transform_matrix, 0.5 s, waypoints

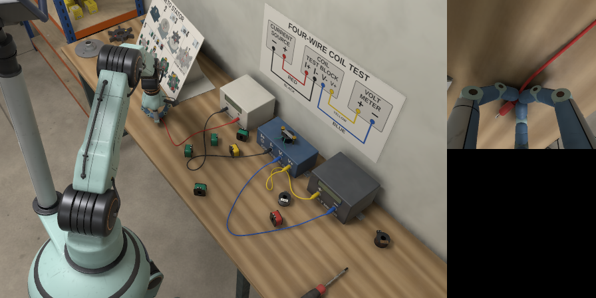R 382 425 -1, 0 0 -100, -100 -3 0, 3, tips 0 -13 132, 3 2 132, -10 6 131. Base. Camera -86 -629 1173, 38 51 -77, 80 -60 0
matrix: 0.033 -0.999 0.002 0.382 -0.999 -0.033 0.005 0.425 -0.005 -0.003 -1.000 -0.001; gripper: 0.003; thumb: 0.000 -0.013 0.132; index: 0.003 0.002 0.132; middle: -0.010 0.006 0.131
base: 0.000 0.000 0.000

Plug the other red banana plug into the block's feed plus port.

matrix: 0.033 -0.999 0.001 0.382 -0.999 -0.033 0.005 0.425 -0.005 -0.002 -1.000 0.009; gripper: 0.013; thumb: 0.000 0.006 0.119; index: -0.019 -0.012 0.109; middle: 0.012 -0.007 0.111
